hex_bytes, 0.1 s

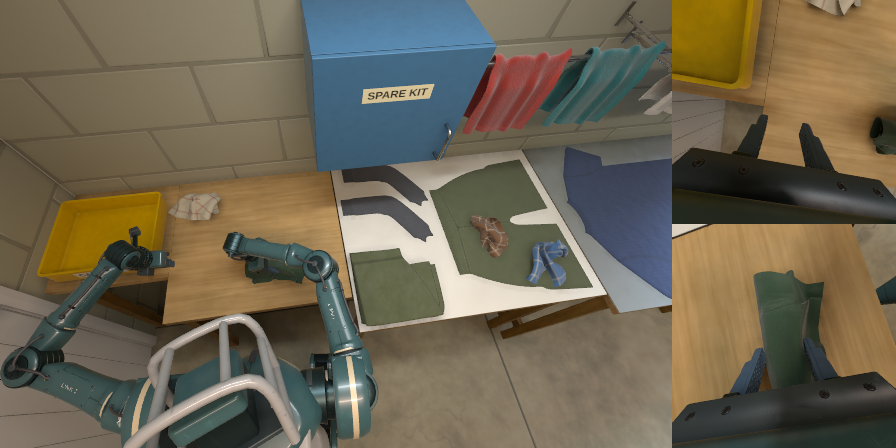R -200 1045 416, 46 89 5, 10 0 -100, 53. L -550 946 369, -3 97 25, 99 0 10, 45. Base. Camera 1080, 2 87 49, 100 -2 0

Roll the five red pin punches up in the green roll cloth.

82C7FE7B28008008008A980080080080080080097A800800800
